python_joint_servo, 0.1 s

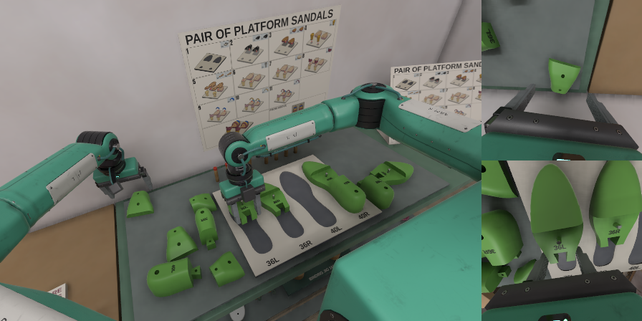R joints 88 6 -95 90 -81 86 -97, 489 97 68, -20 0 -98, 1 -100 0, 54. L joints 100 50 -109 80 -87 67 20, 725 386 102, 24 -4 -97, 16 99 0, 105. Torso joints 587. Base. Camera 84 257 614, 73 -28 -62, -42 -90 -8
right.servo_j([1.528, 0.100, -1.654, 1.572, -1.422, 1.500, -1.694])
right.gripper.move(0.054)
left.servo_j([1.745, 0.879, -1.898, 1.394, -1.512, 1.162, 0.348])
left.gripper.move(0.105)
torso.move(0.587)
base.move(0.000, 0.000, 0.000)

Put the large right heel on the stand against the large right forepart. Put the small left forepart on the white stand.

right.servo_j([1.530, 0.101, -1.654, 1.575, -1.425, 1.499, -1.691])
right.gripper.move(0.045)
left.servo_j([1.706, 0.878, -1.904, 1.390, -1.535, 1.119, 0.351])
